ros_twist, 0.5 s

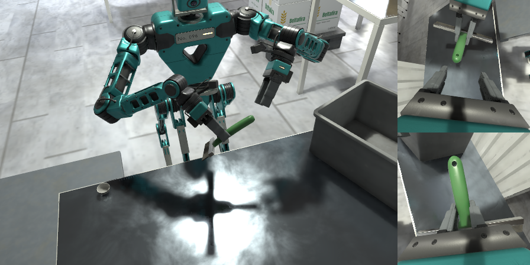R 563 -44 992, 59 53 -60, 79 -25 56, 28. L 525 93 1057, 38 -56 -74, -81 17 -55, 74. Camera 1256 -281 1671, -72 17 -67, 27 96 -6

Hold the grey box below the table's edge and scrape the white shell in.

right_twist: {linear: {x: 0.048, y: -0.194, z: 0.064}, angular: {x: 0.12, y: 0.36, z: -0.50}}
right_gripper: {position: 0.000}
left_twist: {linear: {x: -0.026, y: 0.198, z: -0.026}, angular: {x: 0.10, y: 0.23, z: 0.38}}
left_gripper: {position: 0.060}
